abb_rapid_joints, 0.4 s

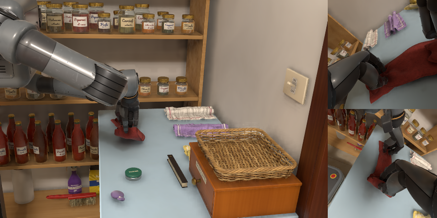R joints 62 30 -87 105 55 -55 18, 422 95 64, -5 -25 -97, 23 94 -25, 3, tips 17 40 122, 25 59 124, 6 61 124, -13 55 121. L joints -22 25 -20 118 -11 -60 46, 430 274 19, 2 0 -100, -96 -28 -2, 14, tips 17 -31 123, 25 -61 124, 6 -63 124, -13 -57 121. Torso joints 690. Base. Camera 342 -1144 630, 17 92 -36, 99 -16 4
T_ROB_R: MoveAbsJ [62.2,29.6,-87.5,105.1,55.0,-54.9,17.7], vmax, fine, tool0;
T_ROB_R: g_MoveTo 3.3;
T_ROB_R: Set_thumb [16.6,40.0,121.9];
T_ROB_R: Set_index [24.6,59.0,124.0];
T_ROB_R: Set_middle [5.6,60.5,123.9];
T_ROB_R: Set_ring [-13.3,55.1,121.5];
T_ROB_L: MoveAbsJ [-21.6,24.6,-20.3,118.5,-11.0,-60.3,45.9], vmax, fine, tool0;
T_ROB_L: g_MoveTo 14.3;
T_ROB_L: Set_thumb [16.8,-31.2,122.8];
T_ROB_L: Set_index [24.8,-61.2,124.2];
T_ROB_L: Set_middle [5.6,-62.9,124.4];
T_ROB_L: Set_ring [-13.4,-56.8,121.2];
Set_torso [690.0];
Set_base [0.0,0.0,0.0];

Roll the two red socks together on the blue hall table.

T_ROB_R: MoveAbsJ [66.7,23.5,-87.1,99.7,61.4,-61.8,16.2], vmax, fine, tool0;
T_ROB_R: g_MoveTo 0.0;
T_ROB_R: Set_thumb [20.7,65.7,109.5];
T_ROB_R: Set_index [23.7,42.8,117.2];
T_ROB_R: Set_middle [5.6,51.8,120.4];
T_ROB_R: Set_ring [-13.4,54.7,121.3];
T_ROB_L: MoveAbsJ [-21.7,24.6,-20.3,118.3,-11.0,-60.1,45.9], vmax, fine, tool0;
T_ROB_L: g_MoveTo 15.4;
T_ROB_L: Set_thumb [16.5,-30.1,123.0];
T_ROB_L: Set_index [24.9,-61.5,123.7];
T_ROB_L: Set_middle [5.6,-62.7,124.4];
T_ROB_L: Set_ring [-13.7,-57.2,121.2];
